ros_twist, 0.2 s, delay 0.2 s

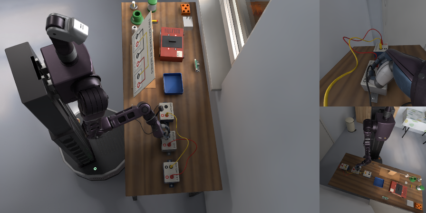R 371 -304 83, 68 -34 -65, -45 -89 -1, 0, tips 15 28 91, 16 43 92, 6 37 55, -8 34 50, -18 33 45. Base. Camera 57 -622 1503, 22 31 -92, 90 -43 7

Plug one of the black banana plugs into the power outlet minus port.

twist: {linear: {x: 0.003, y: -0.002, z: -0.010}, angular: {x: 0.00, y: 0.00, z: 0.00}}
gripper: {position: 0.000}
thumb: {thumb_x: 0.000, thumb_y: 0.000, thumb_z: 0.000}
index: {index_x: 0.000, index_y: 0.000, index_z: 0.000}
middle: {middle_x: 0.000, middle_y: 0.000, middle_z: 0.000}
ring: {ring_x: 0.000, ring_y: 0.000, ring_z: 0.000}
little: {little_x: 0.000, little_y: 0.000, little_z: 0.000}
cmd_vel: {linear: {x: 0.000, y: 0.000}, angular: {z: 0.00}}
